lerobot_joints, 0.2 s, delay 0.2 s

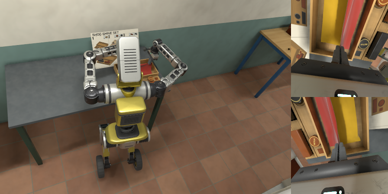R joints 86 56 -76 87 -85 97 -67, 481 -306 118, -2 14 -99, 99 14 0, 2. L joints 97 0 -92 74 99 -83 -7, 449 -96 119, 2 -14 -99, -99 -15 1, 2. Torso joints 311. Base. Camera -783 280 1337, 57 -29 -77, -25 -95 17
{"right_j1.pos": 85.7, "right_j2.pos": 56.5, "right_j3.pos": -76.3, "right_j4.pos": 86.9, "right_j5.pos": -85.1, "right_j6.pos": 97.0, "right_j7.pos": -67.3, "right_grip.pos": 2, "left_j1.pos": 97.1, "left_j2.pos": 0.3, "left_j3.pos": -91.7, "left_j4.pos": 74.1, "left_j5.pos": 98.6, "left_j6.pos": -82.5, "left_j7.pos": -7.5, "left_grip.pos": 2, "t1.pos": 311.0, "forward.pos": 0.0, "left.pos": 0.0, "turn_left.pos": 0.0}

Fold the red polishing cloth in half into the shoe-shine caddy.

{"right_j1.pos": 83.0, "right_j2.pos": 49.3, "right_j3.pos": -77.8, "right_j4.pos": 75.7, "right_j5.pos": -88.3, "right_j6.pos": 93.0, "right_j7.pos": -72.1, "right_grip.pos": 1, "left_j1.pos": 92.6, "left_j2.pos": -2.0, "left_j3.pos": -93.2, "left_j4.pos": 63.4, "left_j5.pos": 96.1, "left_j6.pos": -80.6, "left_j7.pos": -16.0, "left_grip.pos": 0, "t1.pos": 311.0, "forward.pos": 0.0, "left.pos": 0.0, "turn_left.pos": 0.0}
